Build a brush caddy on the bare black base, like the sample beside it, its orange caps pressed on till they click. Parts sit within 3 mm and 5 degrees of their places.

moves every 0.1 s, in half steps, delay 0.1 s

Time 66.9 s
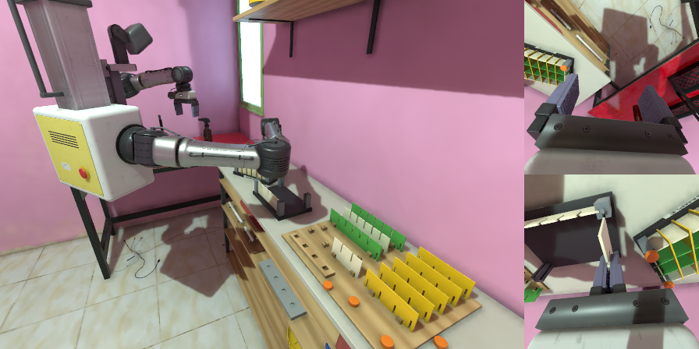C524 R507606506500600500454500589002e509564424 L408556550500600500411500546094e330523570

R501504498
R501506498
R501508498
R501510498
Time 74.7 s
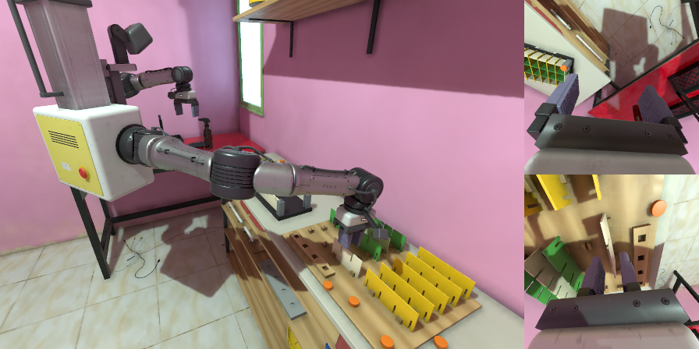C524 R562616388494600497410493458026e487553370 L408557550500600500411500546094e330523570

R503530503499500502500
R501542503
R498542499
R496536499
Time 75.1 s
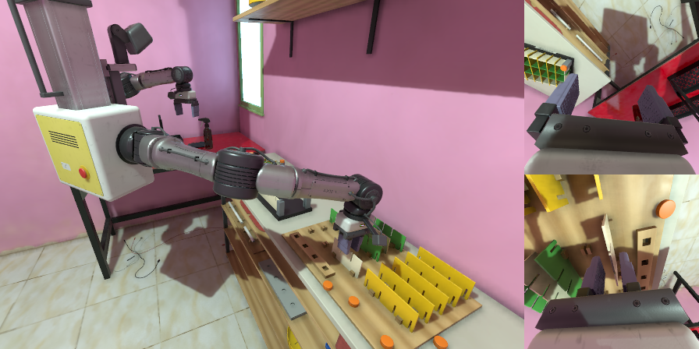C524 R562623389493600497410492458026e489554372 L408556550500600500411500546094e330523570

R498526499
R500512500
hold
R500500500
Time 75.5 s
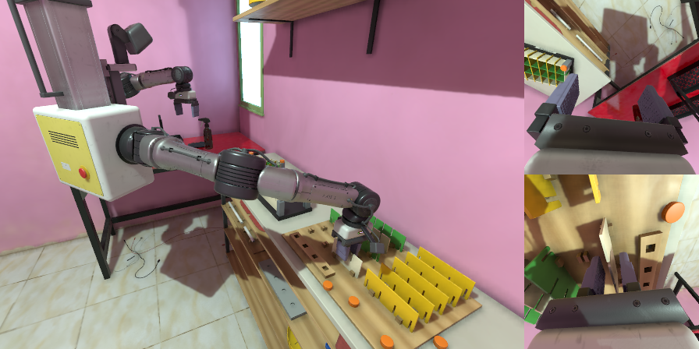C524 R562626388493600496410492458026e489555373 L408557550500600500411500546094e330523570

R500500500500500500474
hold
R500500500
hold
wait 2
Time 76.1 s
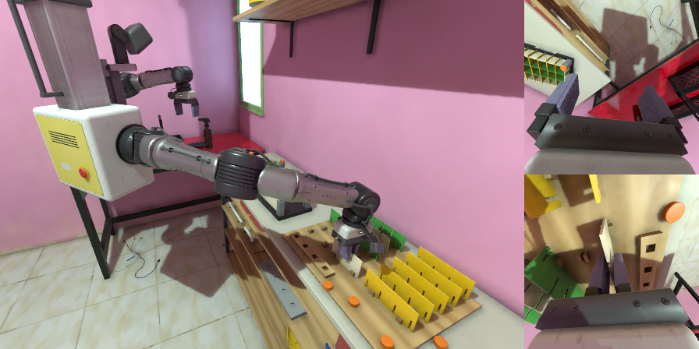C524 R562626388493600496410492458003e489554373 L408557550500600500411500546094e330523570

hold
hold
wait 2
R500480500
R502458501
